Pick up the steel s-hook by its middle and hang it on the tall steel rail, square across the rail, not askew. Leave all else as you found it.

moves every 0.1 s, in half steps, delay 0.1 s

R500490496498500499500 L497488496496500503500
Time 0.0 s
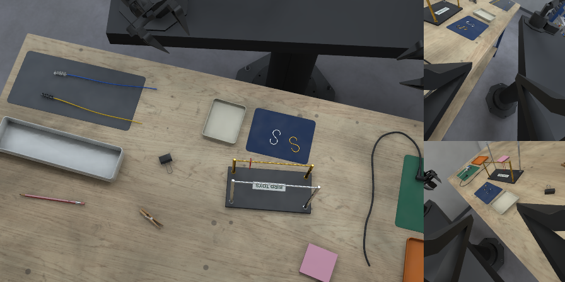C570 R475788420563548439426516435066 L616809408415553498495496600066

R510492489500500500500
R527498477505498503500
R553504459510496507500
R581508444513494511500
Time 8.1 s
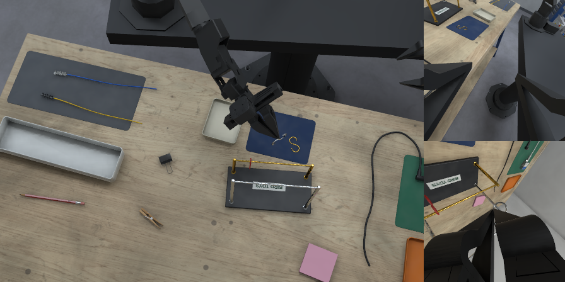C570 R533790356561549438579457544001 L616809408415553498496496600066

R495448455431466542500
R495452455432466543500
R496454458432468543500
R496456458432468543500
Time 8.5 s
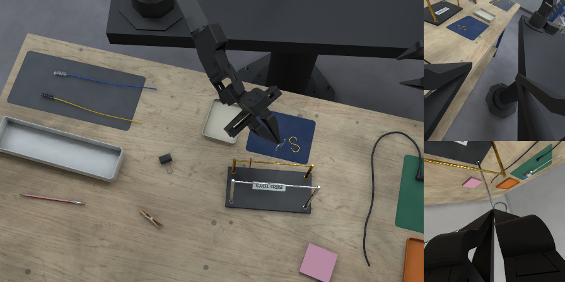C570 R533787351563543436572499570001 L616809408415553498496496600066

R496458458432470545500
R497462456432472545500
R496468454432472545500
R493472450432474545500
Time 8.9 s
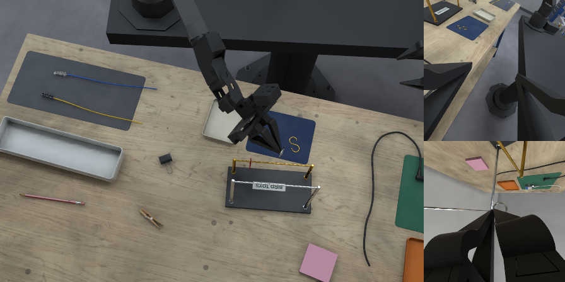C570 R533786346565538434551543574001 L616809408415553498496496600066

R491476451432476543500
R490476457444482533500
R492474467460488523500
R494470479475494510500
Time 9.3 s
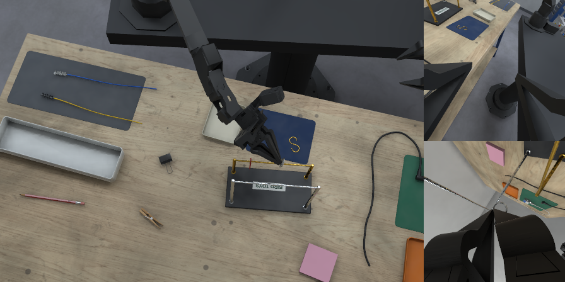C570 R532787340566533432528573562001 L616809408415553498496496600066

R495466487
hold
R495466491
R495466491494500495500
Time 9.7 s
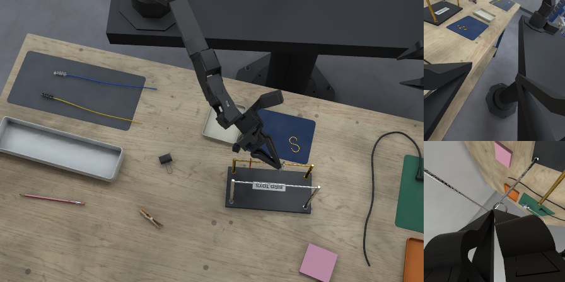C570 R532787339566531432521579557001 L616809408415553498496496600066

R501462485495498488500
R506458478497496479500
R511456472498494472500
R513454469500492469500
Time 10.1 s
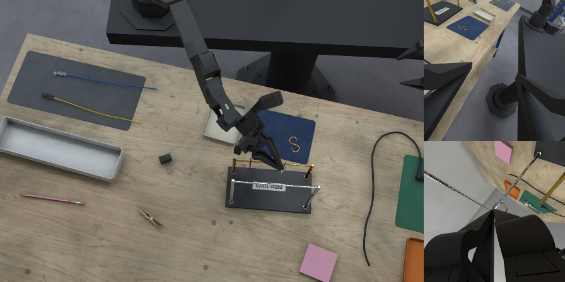C570 R534787337569528433525578558001 L616809408415553498496496600066

R516454463500490462500
R516456459502488459500
R511460459501492465500
R502466463
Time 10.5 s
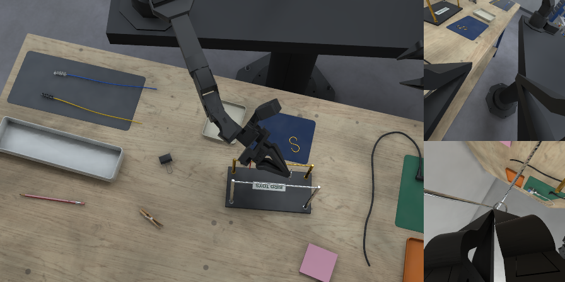C570 R537785332577516439535569563001 L616809408415553498496496600066

R497466474
R496464485495500493500
R497464492
hold
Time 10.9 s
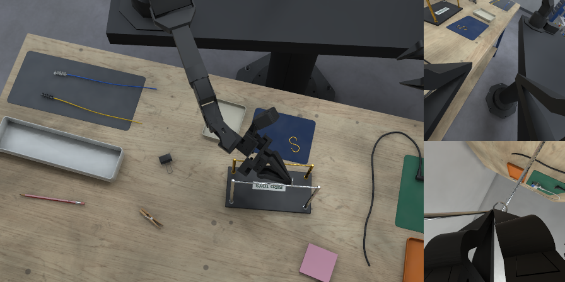C570 R537785329578514439538567564001 L616809408415553498496496600066

hold
R495468493
R494472490
R495476488493500496500
R493480488
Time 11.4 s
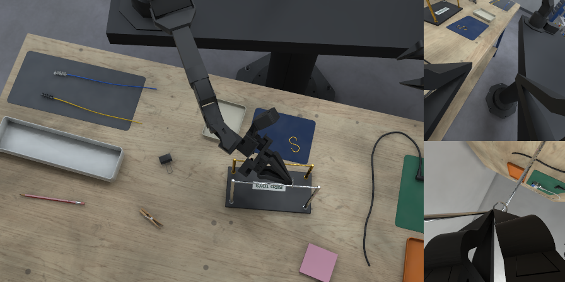C570 R538786329578514439538567564001 L616809408415553498496496600066

R493482488
R493482488
hold
hold
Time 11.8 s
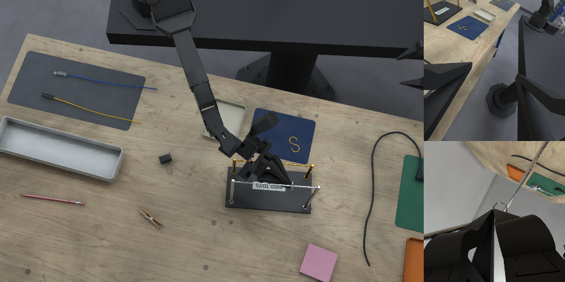C570 R538789327578514440537568564001 L616809408415553498496496600066

R492466494
hold
R491462496
R491448500491502496500
R489436504491502496510
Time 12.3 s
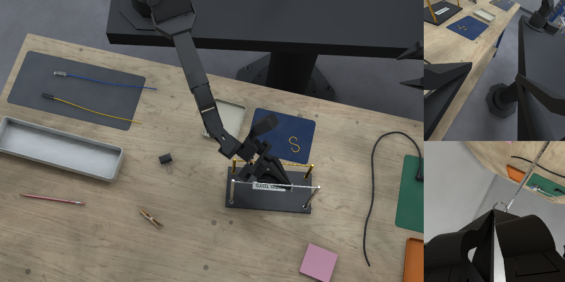C570 R537789327579513440537568563001 L616809408415553498496496600066

R489434504491502496509
R488430503
R483430503
R478430505489502495500
